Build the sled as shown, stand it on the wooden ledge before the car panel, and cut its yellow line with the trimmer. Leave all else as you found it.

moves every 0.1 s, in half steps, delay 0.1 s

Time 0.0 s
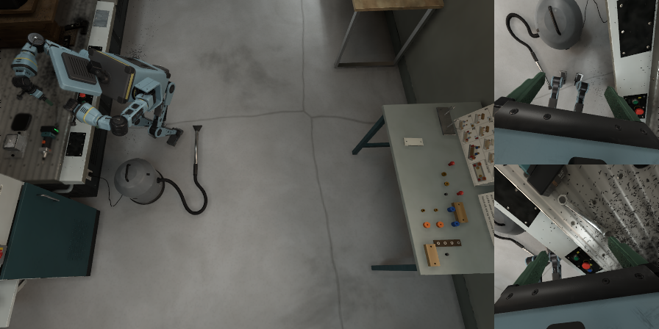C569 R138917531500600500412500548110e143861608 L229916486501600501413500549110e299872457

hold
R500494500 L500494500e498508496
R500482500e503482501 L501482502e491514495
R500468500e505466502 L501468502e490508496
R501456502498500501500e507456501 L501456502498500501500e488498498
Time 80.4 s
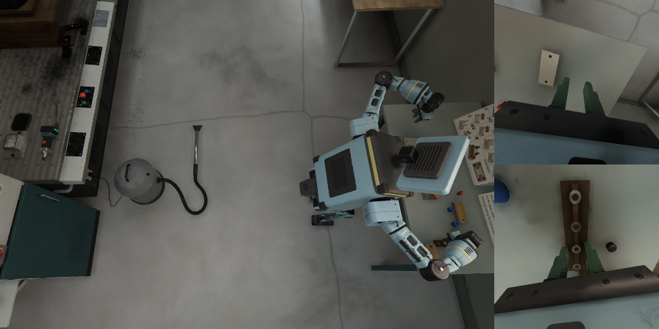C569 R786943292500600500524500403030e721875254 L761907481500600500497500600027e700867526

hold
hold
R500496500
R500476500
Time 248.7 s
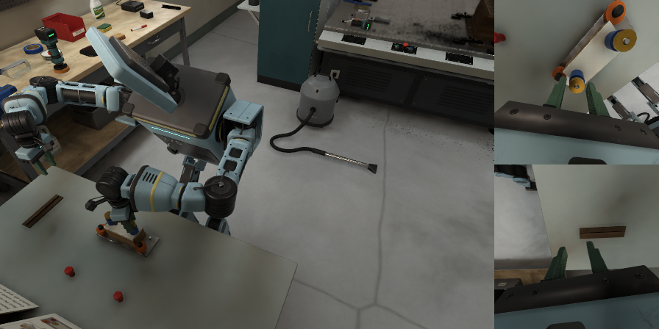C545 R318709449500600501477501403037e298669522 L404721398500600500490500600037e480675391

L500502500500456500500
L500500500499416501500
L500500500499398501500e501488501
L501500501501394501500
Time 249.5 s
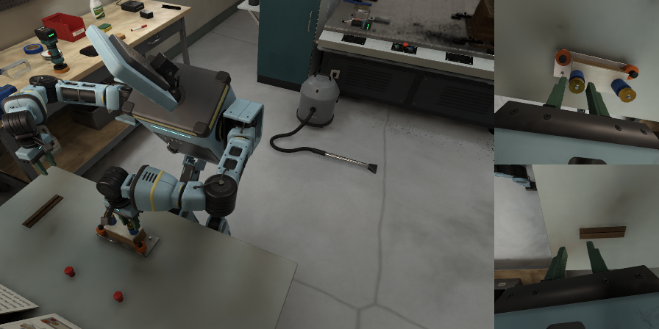C545 R318709449500600501477501403037e299668522 L404721398500600500405500533037e480674391

L500500500501396501500e500492500
L500500500501396501500
L500500500500394500500
L500498500499394501500
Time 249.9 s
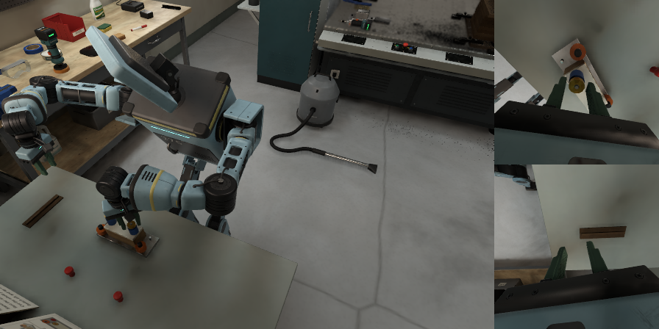C545 R318709449500600501477501403037e298669522 L404721398500600501411500455037e480673391

L500500500499394501500
L501500499501394501500e503492500
Re500500500 L500500500501396501500
L500500500500394500500
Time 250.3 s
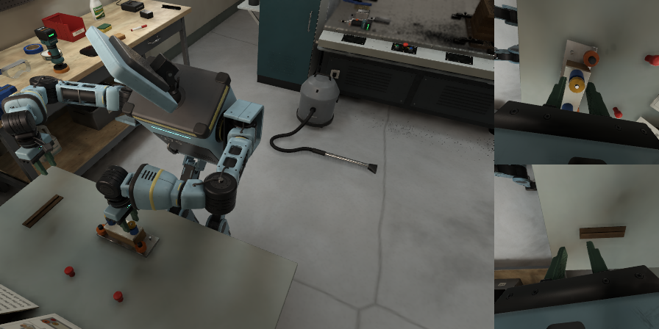C545 R318709449500600501477501403037e298669522 L403721398500600500471500404037e481671392

L499498499500394500500
L500504500501396501500
L500500500500396503500
L501500499500394500500
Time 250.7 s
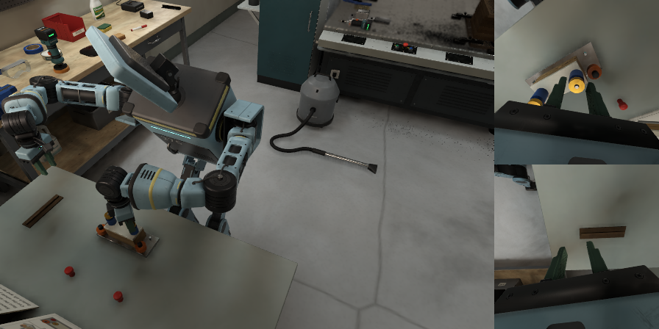C545 R318709449500600501477501403037e299668522 L403721398500600500549501413037e481670392

L501500499500394500500
L500500500500394500500e501488501
L500500500501394501500
L500500500501396501500
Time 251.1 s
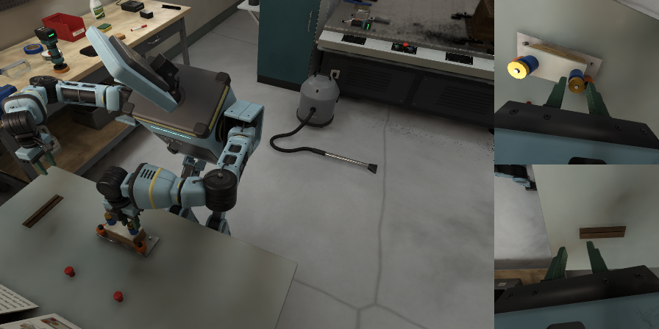C545 R318709449500600501477501403037e299668522 L404721398500600500597500475037e481668392

L500500500500396500500
L500498500500402500500
L500500500500440500500e500486503
L500500500500480500500
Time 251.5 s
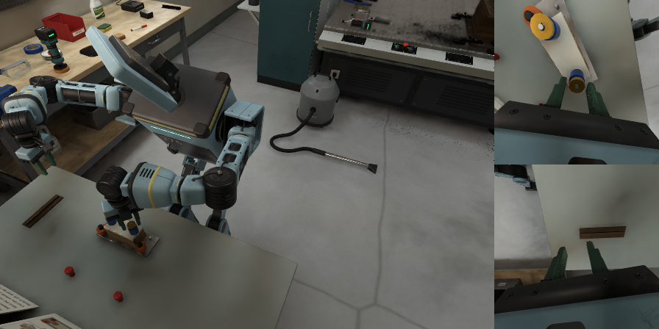C545 R318709449500600501477501403037e299668522 L404721398500600500586500551037e481666392

L500500500500496500500
L500500500500500500463
hold
hold
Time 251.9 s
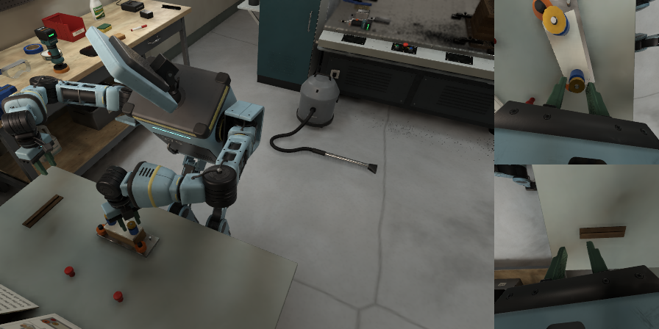C545 R318709449500600501477501403037e299669522 L404721398500600500581500559030e481665393

hold
L500500500500508500500
L500500500500542500500
L500500500500580500500
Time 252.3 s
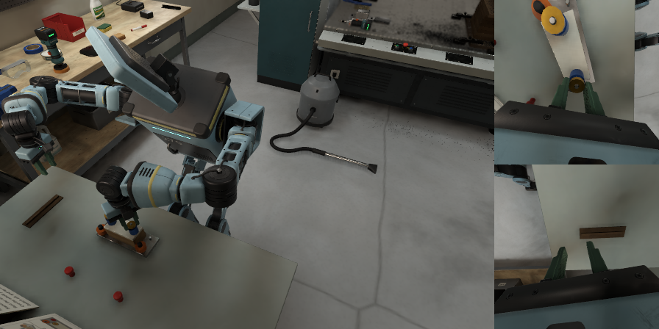C545 R318709449500600501477501403037e299669522 L404721398500600500582500557027e481665393

L500500500500598500500
L500500500500600500500
L500500500499600499500
L500500500499600499500
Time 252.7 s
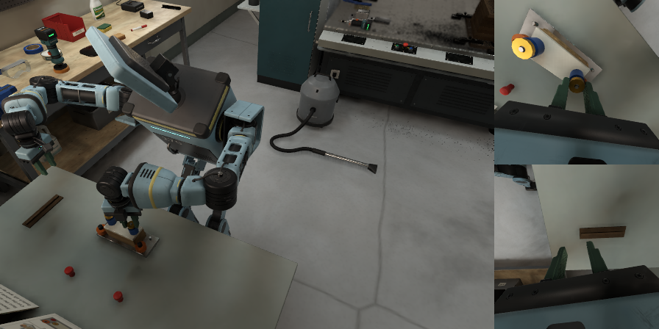C545 R318709449500600501477501403037e298669522 L404721398499600500600501492027e481668392

L500500500499602499500
L500500500499602499500
L500500500499600499500
L500500500499600499500e497502500
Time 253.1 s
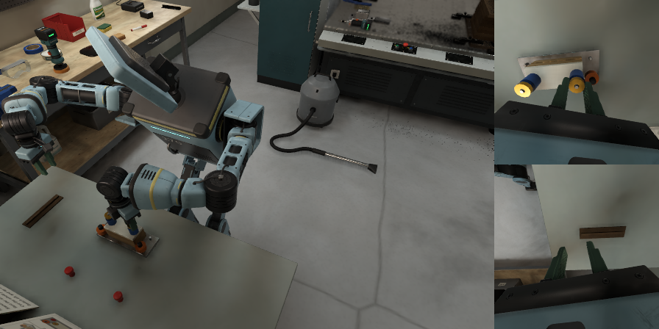C545 R318709449500600501477501403037e299669522 L403721398499600500566501425027e481670392

L500500500499602499500
L500500500499604499500
L500500500499602499500
L500500500499594499500
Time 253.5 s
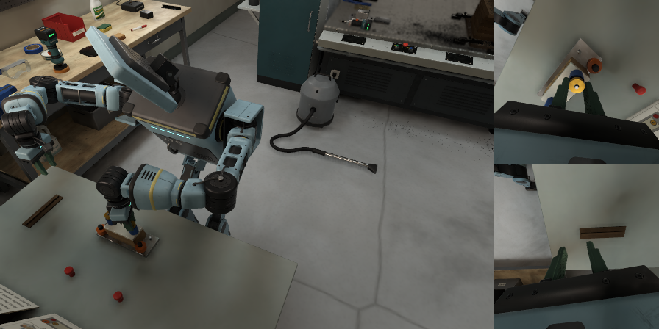C545 R318709449500600500477500403037e299669522 L403721398500600500495500400026e481671392

L500500500500560500500
hold
hold
hold
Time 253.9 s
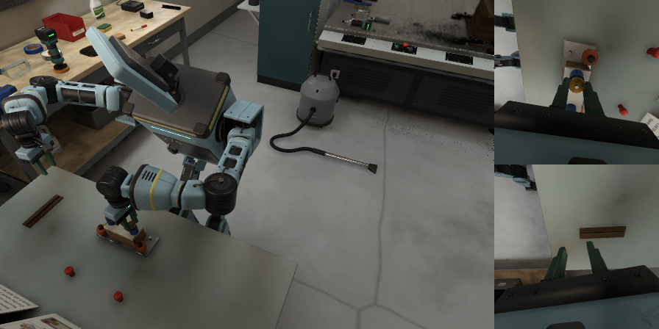C545 R318709449500600501477501403037e299669522 L403721398499600500454500411025e480672391

L500500500500502500511
hold
hold
hold
